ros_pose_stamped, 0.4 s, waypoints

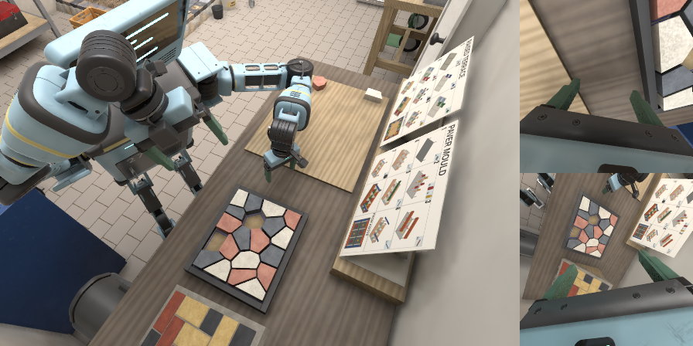R 471 12 495, 19 31 -93, 39 85 36, 110. L 413 303 86, 1 -1 -100, -12 -99 0, 90. Base. Camera 819 -101 927, -44 34 -83, 62 78 -1
right_pose: {position: {x: 0.4712, y: 0.0119, z: 0.4952}, orientation: {x: 0.213, y: 0.959, z: 0.176, w: 0.062}}
right_gripper: {position: 0.1100}
left_pose: {position: {x: 0.4127, y: 0.3027, z: 0.0855}, orientation: {x: 0.998, y: -0.061, z: 0.005, w: 0.002}}
left_gripper: {position: 0.0904}
base: {forward: 0.0000, left: 0.0000, turn_left: 0.000}

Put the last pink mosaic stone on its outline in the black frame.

right_pose: {position: {x: 0.4710, y: 0.0118, z: 0.4954}, orientation: {x: 0.213, y: 0.959, z: 0.176, w: 0.062}}
left_pose: {position: {x: 0.3370, y: 0.4287, z: 0.0855}, orientation: {x: 0.999, y: 0.040, z: 0.001, w: 0.000}}
base: {forward: 0.0000, left: -0.0001, turn_left: 0.000}
